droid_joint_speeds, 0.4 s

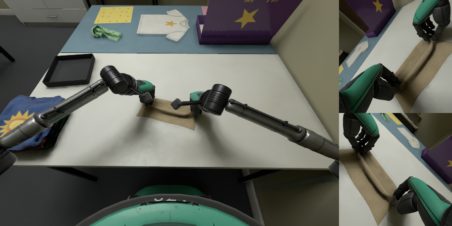R joints 40 44 -61 120 22 -78 60, 435 -98 805, -7 -1 -100, 99 10 -7, 0, tips 15 42 123, 18 56 125, 4 55 125, -13 50 122, -28 52 109. L joints 42 42 -55 107 42 -63 19, 485 91 806, -5 3 -100, -83 56 6, 0, tips 14 -45 122, 23 -53 126, 4 -53 125, -13 -47 121, -28 -49 109. Torso joints 258. Base. Head 0 51. Camera 121 0 1297, 54 0 -84, 0 -100 0

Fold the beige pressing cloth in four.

[0.01, 0.01, 0.01, 0.01, 0.01, -0.01, 0.00, 1.00, 0.000, 0.000, 0.000, 0.000, 0.000, 0.000, 0.000, 0.000, 0.000, 0.000, 0.000, 0.000, 0.000, 0.000, 0.000, 0.02, -0.01, 0.01, 0.00, 0.01, -0.02, -0.01, 0.99, 0.000, 0.000, 0.000, 0.000, 0.000, 0.000, 0.000, 0.000, 0.000, 0.000, 0.000, 0.000, 0.000, 0.000, 0.000, 0.000, 0.000, 0.000, 0.000, 0.00, 0.00]
